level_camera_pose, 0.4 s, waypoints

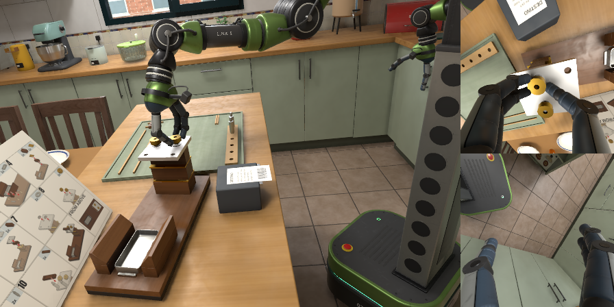R 685 431 1313, -25 91 34, -54 -42 73, 126, tips 0 -75 146, 12 74 147, -12 74 147. L -182 335 745, 8 99 11, -52 13 -84, 20, tips 0 20 144, 12 -18 146, -12 -16 145. Base. Camera 1386, -5 47 88, 99 11 0
R671608578475591534446458573126t500500500i500500500m500500500 L454584436508599511448513416020t500500500i500500500m500500500 B500500500

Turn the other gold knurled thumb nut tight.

L454583436510599507416512447005t500486495i500511496m500507497
